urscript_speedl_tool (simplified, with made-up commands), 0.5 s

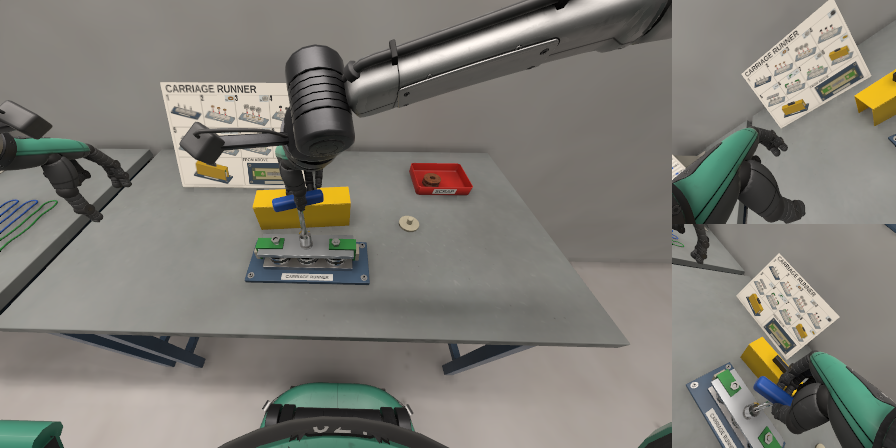R -68 270 291, -2 100 2, -35 -3 94, 14, tips 14 30 124, 22 60 126, 4 60 125, -12 59 122, -27 57 109. L -409 272 297, 0 100 0, 14 0 -99, 72, tips 15 -3 124, 24 -90 125, 6 -90 125, -10 -40 66, -22 -39 59. Base. Camera 1289, 0 76 65, 100 0 0

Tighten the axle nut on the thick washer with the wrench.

right: speedl(in_tool([0.000, -0.002, 0.005, -0.01, -0.03, 1.24]), a=5)
right: rq_move(255)
right: set_thumb([0.000, 0.000, 0.000])
right: set_index([0.000, 0.000, 0.000])
right: set_middle([0.000, 0.000, 0.000])
right: set_ring([-0.001, -0.002, -0.002])
right: set_little([0.000, 0.002, 0.001])
left: speedl(in_tool([0.000, 0.000, 0.000, 0.00, 0.00, 0.00]), a=5)
left: rq_move(64)
left: set_thumb([0.000, 0.000, 0.000])
left: set_index([0.000, 0.000, 0.000])
left: set_middle([0.000, 0.000, 0.000])
left: set_ring([0.000, 0.000, 0.000])
left: set_little([0.000, 0.000, 0.000])
set_base([0.000, 0.000, 0.000])
